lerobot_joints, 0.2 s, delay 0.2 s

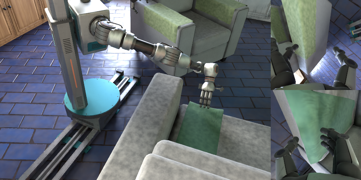R joints 71 36 -111 46 75 -93 159, 562 -622 455, -46 -53 -71, -60 -40 69, 63, tips 0 -60 145, 23 21 147, 0 20 147, -23 22 147. L joints 55 52 -44 135 51 -103 62, 578 301 754, 57 2 -82, -82 -1 -57, 100, tips 0 60 145, 23 -102 129, 0 -58 147, -23 -102 129. Torso joints 375. Base. Camera -278 -1344 1476, 33 67 -66, 90 -44 0
{"right_j1.pos": 70.6, "right_j2.pos": 36.3, "right_j3.pos": -111.1, "right_j4.pos": 46.4, "right_j5.pos": 74.9, "right_j6.pos": -92.9, "right_j7.pos": 159.3, "right_grip.pos": 50, "right_thumb_x.pos": 0.0, "right_thumb_y.pos": -60.2, "right_thumb_z.pos": 144.7, "right_index_x.pos": 23.0, "right_index_y.pos": 21.1, "right_index_z.pos": 146.5, "right_middle_x.pos": 0.0, "right_middle_y.pos": 20.5, "right_middle_z.pos": 146.7, "right_ring_x.pos": -23.0, "right_ring_y.pos": 21.6, "right_ring_z.pos": 146.7, "left_j1.pos": 54.5, "left_j2.pos": 52.1, "left_j3.pos": -44.1, "left_j4.pos": 135.0, "left_j5.pos": 51.4, "left_j6.pos": -103.3, "left_j7.pos": 62.4, "left_grip.pos": 80, "left_thumb_x.pos": 0.0, "left_thumb_y.pos": 59.8, "left_thumb_z.pos": 144.7, "left_index_x.pos": 23.0, "left_index_y.pos": -102.3, "left_index_z.pos": 129.1, "left_middle_x.pos": 0.0, "left_middle_y.pos": -58.3, "left_middle_z.pos": 146.5, "left_ring_x.pos": -23.0, "left_ring_y.pos": -102.0, "left_ring_z.pos": 129.3, "t1.pos": 375.3, "forward.pos": 0.0, "left.pos": 0.0, "turn_left.pos": 0.0}

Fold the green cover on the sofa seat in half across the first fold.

{"right_j1.pos": 70.8, "right_j2.pos": 35.9, "right_j3.pos": -110.9, "right_j4.pos": 46.2, "right_j5.pos": 74.9, "right_j6.pos": -93.3, "right_j7.pos": 159.3, "right_grip.pos": 44, "right_thumb_x.pos": 0.0, "right_thumb_y.pos": -60.2, "right_thumb_z.pos": 144.6, "right_index_x.pos": 23.0, "right_index_y.pos": 13.4, "right_index_z.pos": 146.5, "right_middle_x.pos": 0.0, "right_middle_y.pos": 12.7, "right_middle_z.pos": 146.7, "right_ring_x.pos": -23.0, "right_ring_y.pos": 13.9, "right_ring_z.pos": 146.7, "left_j1.pos": 54.5, "left_j2.pos": 52.1, "left_j3.pos": -44.1, "left_j4.pos": 135.0, "left_j5.pos": 51.4, "left_j6.pos": -103.3, "left_j7.pos": 62.4, "left_grip.pos": 80, "left_thumb_x.pos": 0.0, "left_thumb_y.pos": 59.9, "left_thumb_z.pos": 144.5, "left_index_x.pos": 23.0, "left_index_y.pos": -102.3, "left_index_z.pos": 129.0, "left_middle_x.pos": 0.0, "left_middle_y.pos": -58.2, "left_middle_z.pos": 146.6, "left_ring_x.pos": -23.0, "left_ring_y.pos": -102.2, "left_ring_z.pos": 129.0, "t1.pos": 375.3, "forward.pos": 0.0, "left.pos": 0.0, "turn_left.pos": 0.0}
